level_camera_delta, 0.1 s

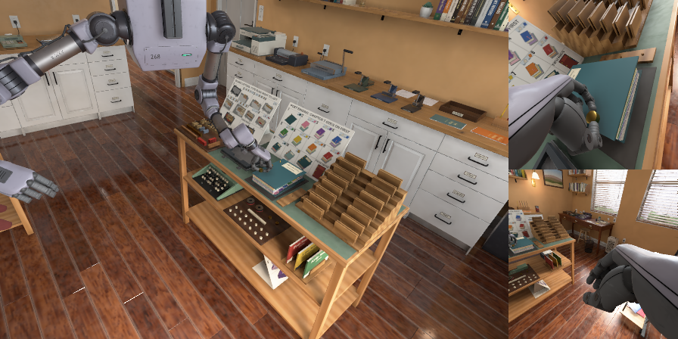R -529 559 649, 33 85 41, 90 -15 -41, 14, tips 15 32 125, 22 62 125, 5 61 126, -11 40 66, -27 37 60. L 102 816 1184, -1 100 1, -100 -1 -2, 7, tips 14 -30 108, 22 -60 110, 5 -44 68, -11 -40 60, -27 -37 55. Base. Camera 867, 5 56 82, 100 -8 0

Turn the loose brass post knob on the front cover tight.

R501501500500500500499t500500500i500500500r500500500l500500500 L502500500499562500493t504479490i498520487m500500498r500499498l500500499 B500500500
